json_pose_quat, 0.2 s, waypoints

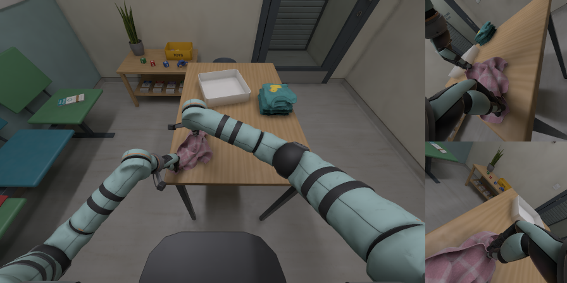R 543 74 893, -7 4 -100, 100 2 -7, 0, tips 12 33 105, 18 38 104, 3 39 105. L 404 148 832, 0 0 -100, -84 54 0, 0, tips 11 -42 104, 18 -38 104, 3 -37 105. Base. Head 0 48. Camera 116 1 1400, 60 0 -80, 0 -100 0
{"right": {"position": [0.543, 0.074, 0.893], "rotation": [0.037, -0.700, -0.713, 0.010], "gripper": 0.000, "thumb": [0.012, 0.033, 0.105], "index": [0.018, 0.038, 0.104], "middle": [0.003, 0.039, 0.105]}, "left": {"position": [0.404, 0.148, 0.832], "rotation": [0.001, -0.478, 0.878, -0.001], "gripper": 0.000, "thumb": [0.011, -0.042, 0.104], "index": [0.018, -0.038, 0.104], "middle": [0.003, -0.037, 0.105]}, "base": [0.000, 0.000, 0.000], "head": [0.001, 0.836]}

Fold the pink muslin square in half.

{"right": {"position": [0.544, 0.074, 0.894], "thumb": [0.018, 0.069, 0.084], "index": [0.015, 0.017, 0.091], "middle": [0.005, 0.027, 0.098]}, "left": {"position": [0.404, 0.149, 0.832], "rotation": [0.000, -0.479, 0.878, 0.000], "thumb": [0.018, -0.074, 0.084], "index": [0.014, -0.016, 0.090], "middle": [0.004, -0.026, 0.097]}}
